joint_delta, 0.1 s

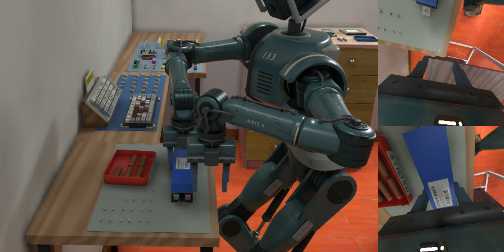R joints 90 -10 -98 76 -88 82 7, 387 143 50, 0 0 -100, -98 18 1, 58. L joints 79 83 -72 119 92 -97 -65, 360 379 123, 0 1 -100, -98 18 0, 59. Torso joints 325. Base. Camera 581 1320 711, -16 -90 -41, -99 17 1

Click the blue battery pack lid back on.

R490499491500492491502490 B500500500
